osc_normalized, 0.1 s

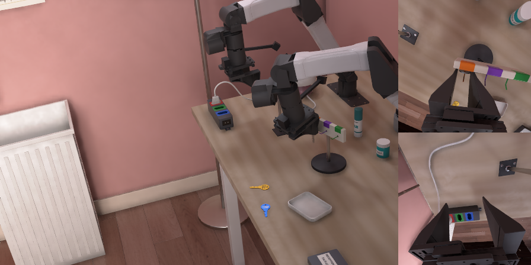R 399 -298 127, -4 -3 -100, -5 100 -3, 75. L 343 43 111, -24 -17 -96, -35 93 -8, 28. Camera 909 1376 964, -15 -85 -50, -96 25 -13

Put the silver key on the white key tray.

[0.000, 0.000, 0.000, 0.000, 0.000, 0.000, -1.00, 0.000, 0.000, 0.000, 0.000, 0.000, 0.000, 0.32]
